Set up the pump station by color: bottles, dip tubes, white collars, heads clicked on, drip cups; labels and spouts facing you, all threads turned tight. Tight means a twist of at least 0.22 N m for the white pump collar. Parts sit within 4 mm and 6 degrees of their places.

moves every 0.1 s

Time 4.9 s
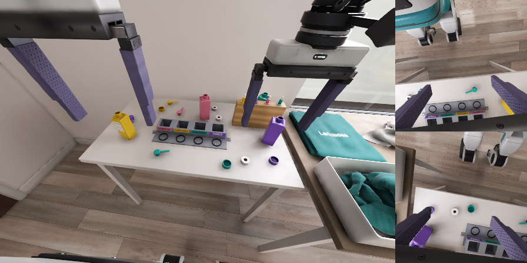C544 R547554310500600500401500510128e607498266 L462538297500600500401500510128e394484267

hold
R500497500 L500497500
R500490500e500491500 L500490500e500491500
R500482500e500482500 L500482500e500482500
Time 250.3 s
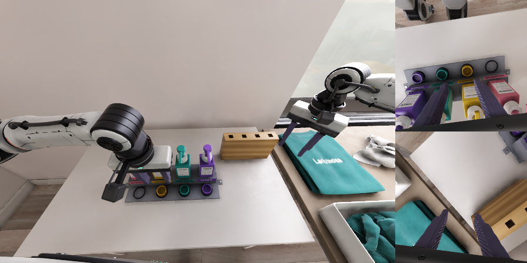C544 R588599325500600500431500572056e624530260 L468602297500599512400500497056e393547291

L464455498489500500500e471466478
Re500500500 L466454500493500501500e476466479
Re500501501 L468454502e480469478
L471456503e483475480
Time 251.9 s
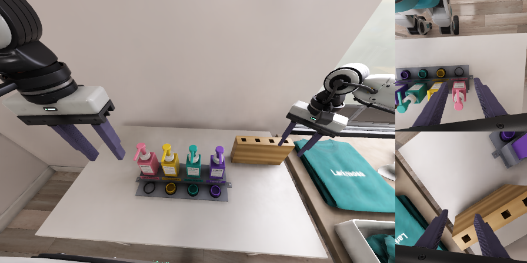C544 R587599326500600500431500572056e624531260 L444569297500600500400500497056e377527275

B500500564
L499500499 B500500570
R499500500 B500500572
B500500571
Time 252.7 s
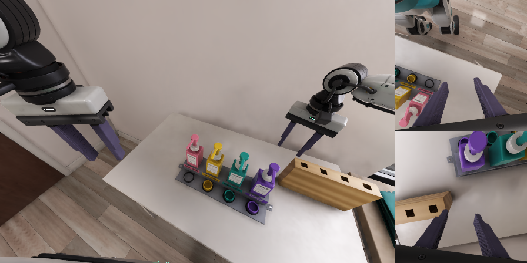C544 R587599326500600500431500572056e625531259 L444569297500600500400500497056e378527276

L501500501 B500500528
R501500500 B500500514
R502501499
L501500500
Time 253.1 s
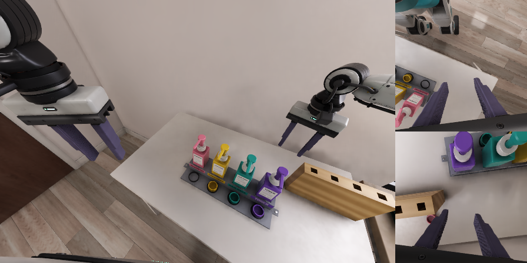C544 R588599325500600500431500572056e624531260 L444569297500600500400500497056e377527275

hold
hold
R502500500
R511501499500499500500
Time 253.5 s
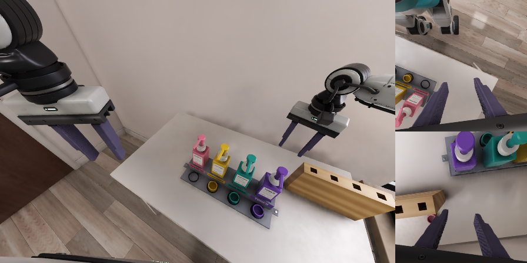C544 R589599325500600500430500572056e625531260 L444569297500600500400500497056e377527275

R523502498500498500500
R536507498500497500500
R547513497500496500500
R549521496500495500500
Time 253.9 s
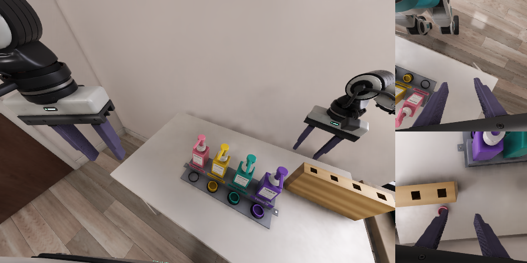C544 R603602324500600500427500569056e628533254 L444569297500600500400500497056e377527275

R545528497500495500500
R537537497500496500500
R528545498
R519549499500499499500
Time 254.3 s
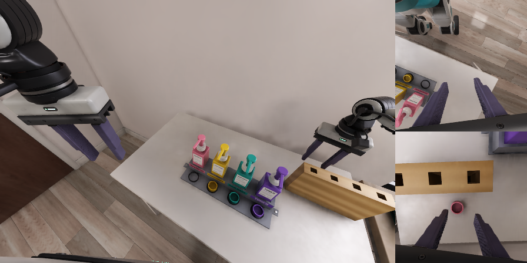C544 R621621323499600499424500565056e630538250 L444569297500600500400500497056e377527275

R511549500e496512507
R505539500501499499500
R502525500
R500512500
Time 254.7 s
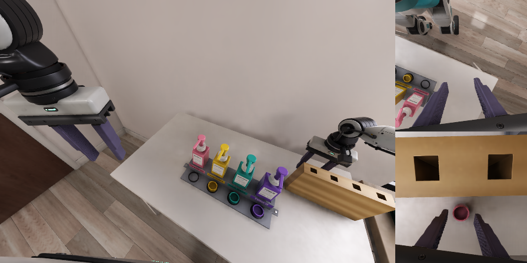C544 R623636323500600500423500563056e629543252 L444569297500600500400500497056e377527275

hold
R500500500
hold
R500501500
R500508500
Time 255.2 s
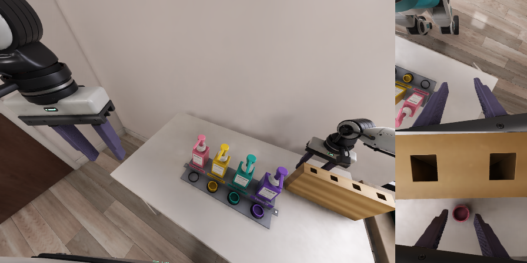C544 R623637323500600500423500564056e629544252 L444569297500600500400500497056e377527275

R500515499
R500517499
R500515500
R500509500
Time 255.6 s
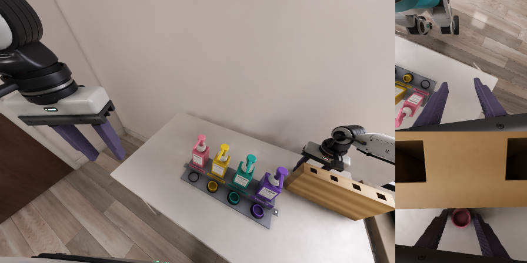C544 R623644323500600500423500564056e627546254 L444569297500600500400500497056e377527275

hold
hold
R500499500500500500480
hold
hold
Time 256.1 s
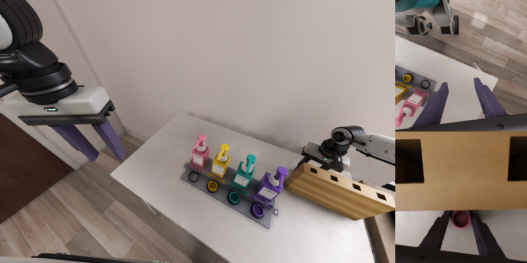C544 R623644323500600500423500564040e627547254 L444569297500600500400500497056e377527275

hold
R500498500
R500488500
R499475500500500500496
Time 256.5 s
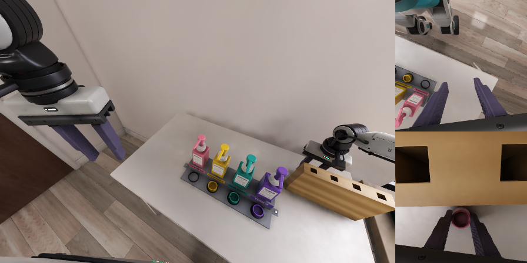C544 R623640323500600500423500564039e628546253 L444569297500600500400500497056e377527275

R498459500
R496447500
R492443499499499501500
R488444498499498501500
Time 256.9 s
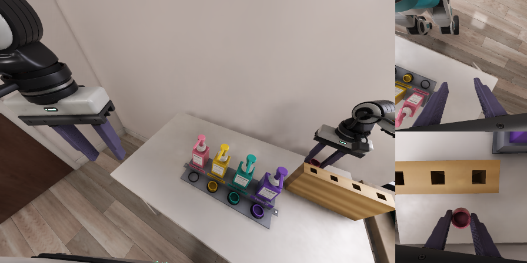C544 R620617322500600500422500563039e630539249 L444569297500600500400500497056e377527275

R483446497499497500500
R477448496500497500500e500483499
R470452495500496500500e499484501
R463457494499495500500e496485507
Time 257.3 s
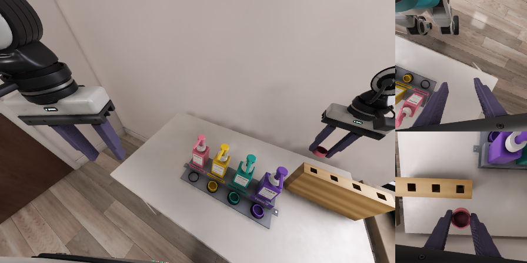C544 R609595320500600501419500558039e631531248 L444569297500600500400500497056e377527275

R456465493499494500500
R450473492499493501500
R446482492499492501500
R444490491500492501500
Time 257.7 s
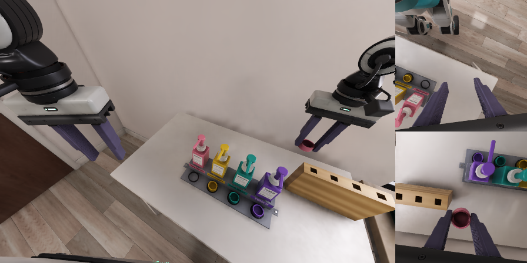C544 R586584317501600500413500549039e628527254 L444569297500600500400500497056e377527275

R443495491500492501500
R443497491500492501500e483491524
R443499491499492500500
R442498491500492500500
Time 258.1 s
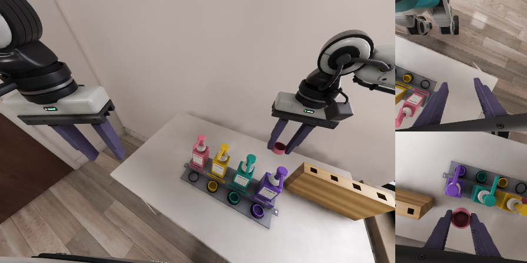C544 R561582313501600500407501538039e620523265 L444569297500600500400500497056e377527275

R442498491500492501500
R443498490500492501500
R443499491500491501500e465492528
R442499491500491501500e461491527
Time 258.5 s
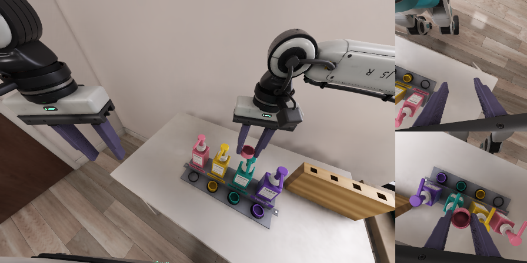C544 R535582309501600500403501525039e606520278 L444569297500600500400500497056e377527275

R442501491500492501500e459494525
R444506491500492501500
R446514492500492501500
R449523492500493501500
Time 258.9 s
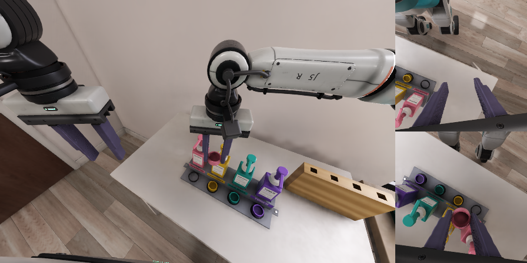C544 R510586305501600500401501513039e586519289 L444569297500600500400500497056e377527275

R455534493500494501500
R462542494501495501500
R470548496501496501500
R476552497500496501500
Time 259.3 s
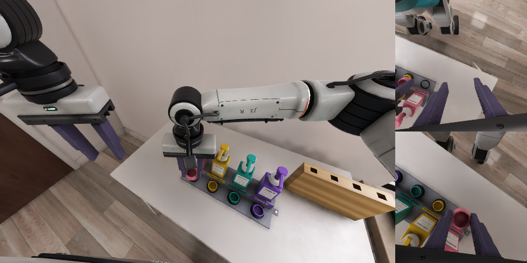C544 R495602302501600500400501506039e569528295 L444569297500600500400500497056e377527275

R483555498
R488557498501498501500
R492557499
R495555500
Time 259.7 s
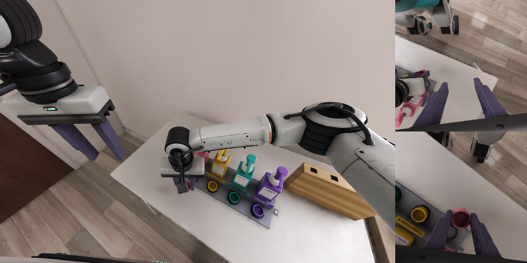C544 R489631301500600500400500503039e562542295 L444569297500600500400500497056e377527275

R498544500500500500500
R500532500
R501520500
R500512500
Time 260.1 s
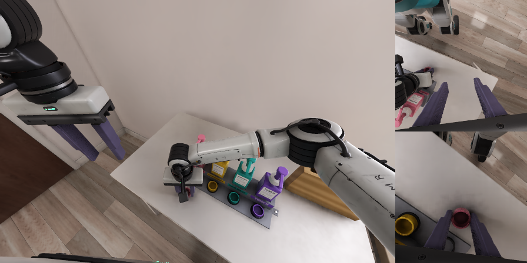C544 R488643301500600500400500503039e559551294 L444569297500600500400500497056e377527275

hold
R500501500
hold
hold
R501501500500500500517
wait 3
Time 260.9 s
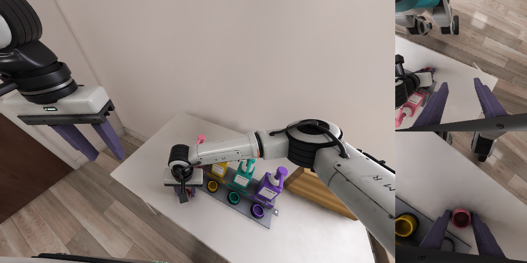C544 R488644301500600500400500503056e559552294 L444569297500600500400500497056e377527275

R500500500
hold
R499499500503500500500
R499499501508500500500
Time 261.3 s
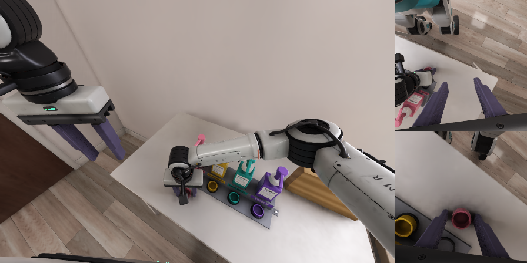C544 R488644302500600503400500503056e559551294 L444569297500600500400500497056e377527275

R500498502513500500500
R501498502515500499500e494488502
R500497502516500499500
R500497501516500499500
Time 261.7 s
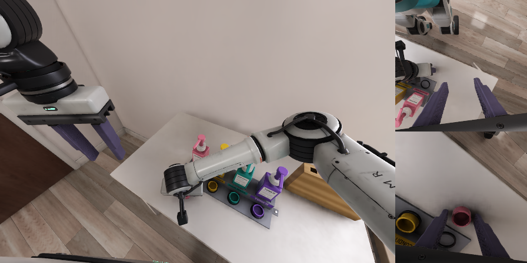C544 R488643302501596526400500503056e556547295 L444569297500600500400500497056e377527275

R500496501515500500500
R500497501513500500500
R500498501509500500500
R499499500
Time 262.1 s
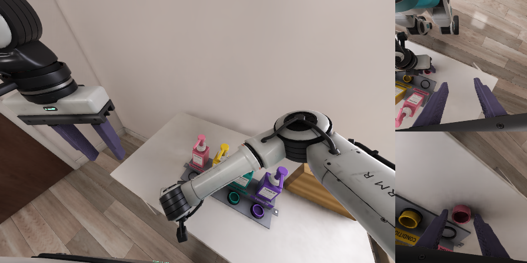C544 R488642303501591542400500503056e552547294 L444569297500600500400500497056e377527275

hold
hold
R500500500500500500480
hold
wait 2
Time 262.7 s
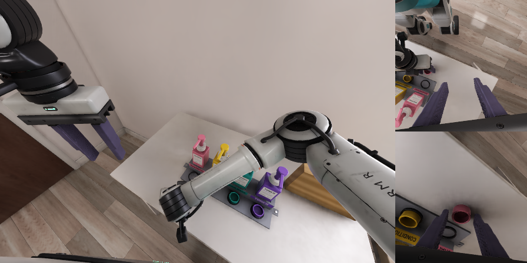C544 R488642303501591542400500503055e552547294 L444569297500600500400500497056e377527275

hold
hold
R500495500
R501485501500500500496
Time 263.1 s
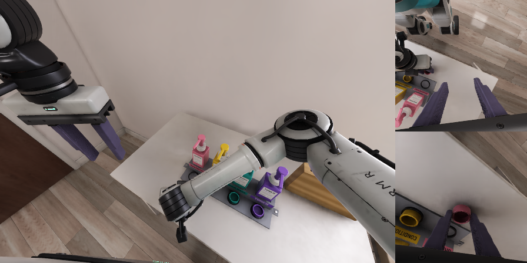C544 R488640303501591542400500503039e552546294 L444569297500600500400500497056e377527275

R502480506500504500500
R505480515500510500500
R509488526500515499500
R513501535500517499500
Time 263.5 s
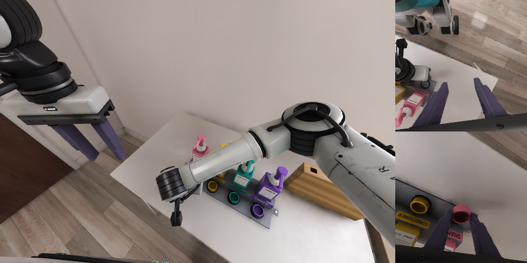C544 R491634311509591541402500520039e553542295 L444569297500600500400500497056e377527275

R514509535500514500500
R512508526500508501500
R508505515
R503502506501500500500
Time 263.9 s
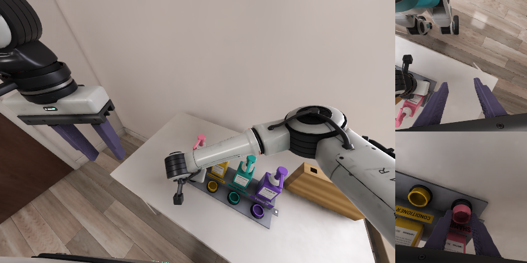C544 R496637321513591540405500530039e556544295 L444569297500600500400500497056e377527275

hold
hold
R500504499
R500508499
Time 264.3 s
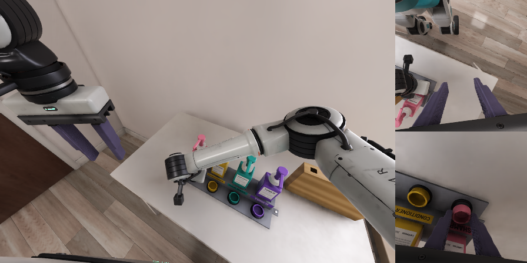C544 R496638321513591540405500530039e556545295 L444569297500600500400500497056e377527275

R500509499
R500508499
hold
hold
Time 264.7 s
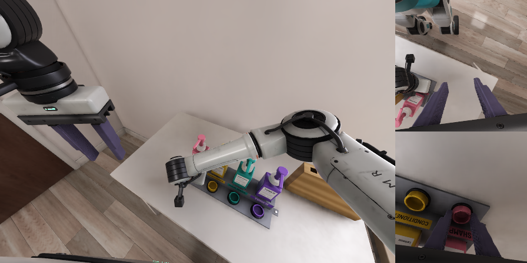C544 R496640321513590541405500530039e555546295 L444569297500600500400500497056e377527275

hold
R500501500499500500517
hold
hold
hold
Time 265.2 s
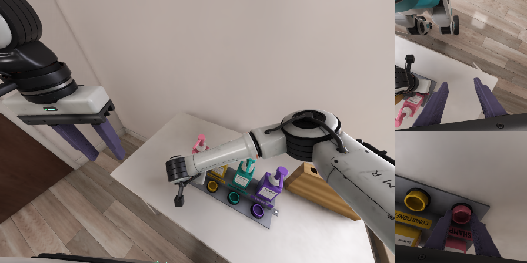C544 R496640321513591540405500530039e555546295 L444569297500600500400500497056e377527275

hold
hold
hold
hold
R497488495
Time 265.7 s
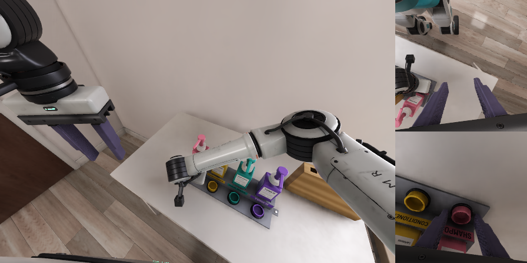C544 R496640321513591540405500530056e555547295 L444569297500600500400500497056e377527275

R495474490
R497459484
R502450480498500501500
R510447479497500501500
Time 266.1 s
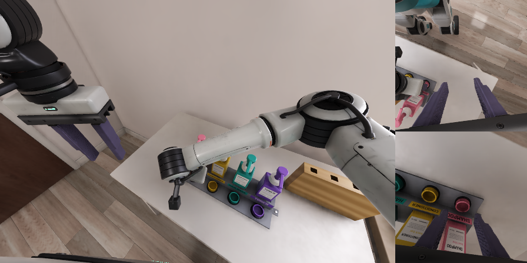C544 R496621313511591539405499530056e558537296 L444569297500600500400500497056e377527275

R518448479496500501500
R526451480495500501500
R532453481494500501500
R538457482493501501500
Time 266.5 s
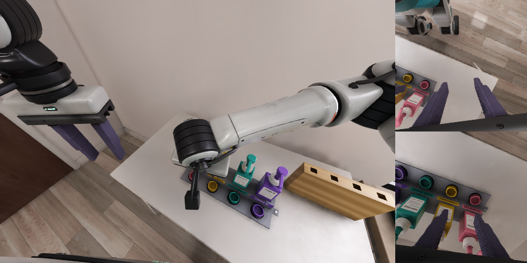C544 R508599304509594532404499530056e572524294 L444569297500600500400500497056e377527275

R542460483493501501500
R545463485492500501500
R547465486492500501500
R548466485492501502500
